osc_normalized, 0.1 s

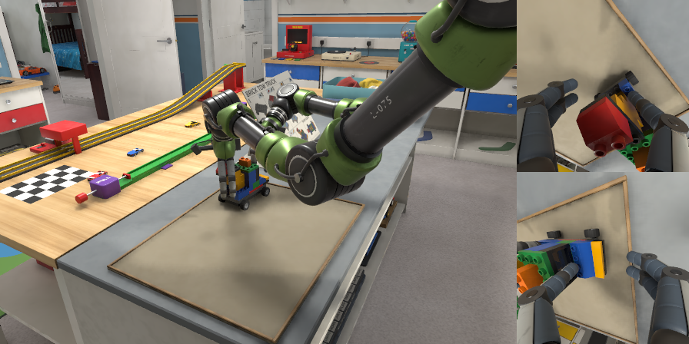R 669 -200 72, 4 37 -93, -2 -93 -38, 69, tips 0 -45 145, 12 41 145, -12 41 145. L 670 -34 80, -4 4 -100, 69 -73 -6, 72, tips 0 45 145, 12 -43 146, -12 -44 146. Base. Camera 67 653 533, 53 -74 -41, -82 -58 -3

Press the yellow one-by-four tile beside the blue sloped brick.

[0.004, -0.016, 0.014, -0.085, 0.017, -0.001, -0.14, 0.000, 0.000, 0.000, 0.000, 0.000, 0.000, 0.000, 0.000, 0.000, 0.000, 0.000, 0.000, 0.000, 0.000, 0.000, -0.16, 0.000, 0.000, 0.000, 0.000, 0.000, 0.000, 0.000, 0.000, 0.000, 0.000, 0.000, 0.000]
